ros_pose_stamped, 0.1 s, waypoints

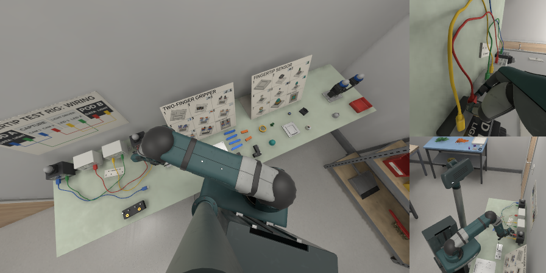R 115 637 43, 57 49 -65, -69 72 -6, 3, tips 19 35 124, 16 62 125, 7 45 62. Base. Camera -8 188 894, 35 10 -93, 27 -96 0
pose: {position: {x: 0.1153, y: 0.6373, z: 0.0434}, orientation: {x: -0.351, y: 0.839, z: 0.128, w: 0.395}}
gripper: {position: 0.0031}
thumb: {thumb_x: 0.0186, thumb_y: 0.0354, thumb_z: 0.1236}
index: {index_x: 0.0160, index_y: 0.0623, index_z: 0.1254}
middle: {middle_x: 0.0066, middle_y: 0.0448, middle_z: 0.0624}
base: {forward: 0.0000, left: 0.0000, turn_left: 0.000}

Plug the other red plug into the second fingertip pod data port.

pose: {position: {x: 0.1094, y: 0.6375, z: 0.0438}, orientation: {x: -0.351, y: 0.845, z: 0.126, w: 0.385}}
gripper: {position: 0.0000}
thumb: {thumb_x: 0.0193, thumb_y: 0.0658, thumb_z: 0.1089}
index: {index_x: 0.0214, index_y: 0.0290, index_z: 0.1093}
middle: {middle_x: 0.0065, middle_y: 0.0450, middle_z: 0.0631}
base: {forward: 0.0004, left: 0.0000, turn_left: -0.002}
